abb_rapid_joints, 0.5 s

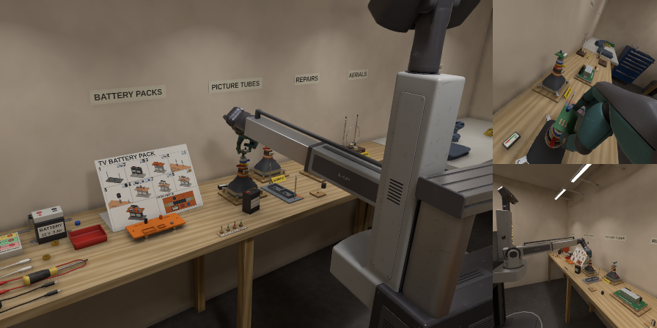R joints -17 97 309 -38 -86 101, 891 136 1042, 29 6 -96, 18 -98 0, 25, tips 15 14 122, 16 75 123, 7 33 77, -8 29 70, -17 30 61. Torso joints 630. Base. Camera -615 856 1603, 84 -41 -35, -43 -90 2
MoveAbsJ [-17.0,97.2,309.4,-38.5,-86.1,101.1], vmax, fine, tool0;
g_MoveTo 24.8;
Set_thumb [15.1,14.0,122.2];
Set_index [15.5,74.8,122.8];
Set_middle [6.5,32.9,76.8];
Set_ring [-8.2,28.9,69.6];
Set_little [-16.9,30.4,61.3];
Set_torso [630.5];
Set_base [0.0,0.0,0.0];

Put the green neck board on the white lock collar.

MoveAbsJ [-17.0,96.6,317.2,-38.4,-85.6,101.0], vmax, fine, tool0;
g_MoveTo 9.8;
Set_thumb [15.8,21.1,121.2];
Set_index [16.2,68.0,122.0];
Set_middle [6.5,32.8,76.6];
Set_ring [-8.4,28.8,68.4];
Set_little [-15.9,30.4,62.5];
Set_base [0.0,-0.1,0.0];
